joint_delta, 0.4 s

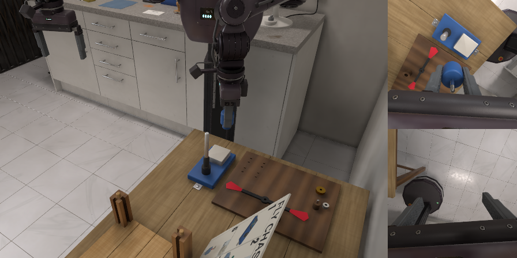R joints -7 131 6 106 -73 38 117, 415 -429 1124, 0 0 -100, 0 -100 0, 110. L joints 114 19 -116 94 -71 22 -98, 496 69 1006, -1 0 -100, -99 -16 1, 35. Torso joints 752. Base. Camera 1182 109 1480, -79 -15 -60, -18 98 -1

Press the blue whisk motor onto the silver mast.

R500501502501500501502500 L535383473373514591492491 B500500500
